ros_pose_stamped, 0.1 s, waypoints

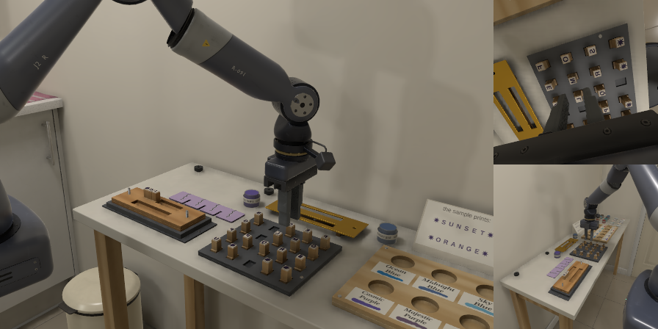R 534 -285 81, 0 0 -100, -99 -14 0, 26. Camera -95 -801 493, 66 66 -36, 71 -70 1
pose: {position: {x: 0.5336, y: -0.2853, z: 0.0806}, orientation: {x: 0.754, y: -0.657, z: 0.001, w: 0.002}}
gripper: {position: 0.0255}

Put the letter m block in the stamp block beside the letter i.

pose: {position: {x: 0.5381, y: -0.3042, z: 0.0472}, orientation: {x: 0.753, y: -0.658, z: 0.002, w: 0.000}}
